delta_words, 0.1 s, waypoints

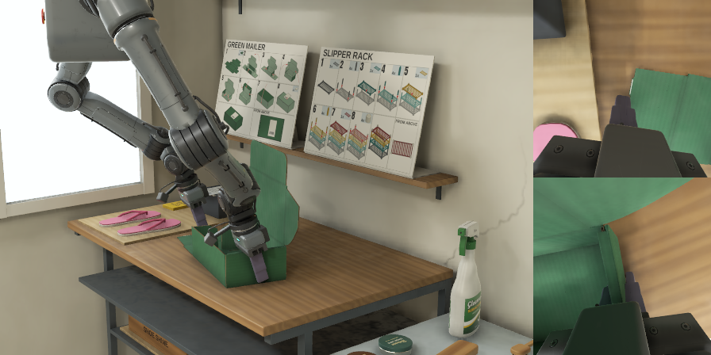R -18 672 1858, 27 96 11, 38 0 -92, 13. L -190 667 2271, 29 95 12, 39 0 -92, 0. Base. Camera 695, 0 23 97, 100 0 0

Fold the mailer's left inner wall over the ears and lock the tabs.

R left 2 down 10 near 1 tipright 1 close 13 L left 1 down 12 near 2 tipaway 0 open 1 B500500500
